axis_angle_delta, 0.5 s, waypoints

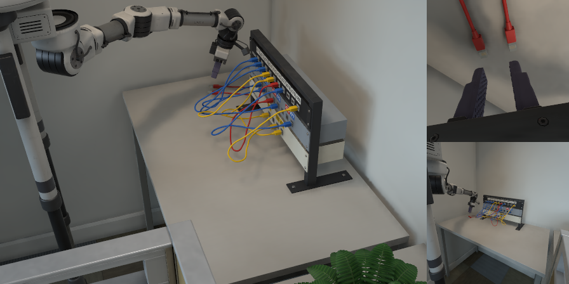R 786 330 80, -29 13 -95, -41 -91 0, 28. Base. Camera 224 -1474 1111, 23 78 -58, 95 -31 -4

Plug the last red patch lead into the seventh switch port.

position: -0.1 0.0 0.2; rotation: 0.06 -0.99 0.10 0.1
base: 3.0 1.0 0.0
